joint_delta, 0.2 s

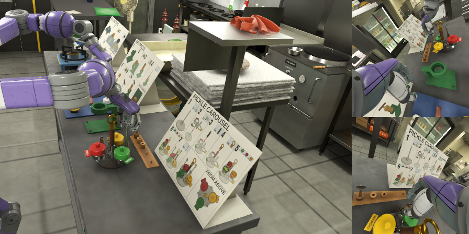R joints 127 32 -109 101 -115 91 -70, 552 -146 144, -4 -3 -100, 77 -64 -1, 25, tips 15 27 124, 24 66 126, 7 66 125, -10 40 66. L joints 128 62 -100 97 107 -55 -16, 538 222 202, 0 0 -100, -66 75 -1, 33, tips 15 -23 124, 24 -70 125, 6 -70 125, -10 -40 66. Torso joints 452. Base. Camera 250 -1068 748, 41 77 -49, 90 -42 11

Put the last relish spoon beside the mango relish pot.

R506500499499506500497499t500500500m500500500r500500500 L501487492506479514540500t500500500i500500500m500501500r500500500 T501 B500500500
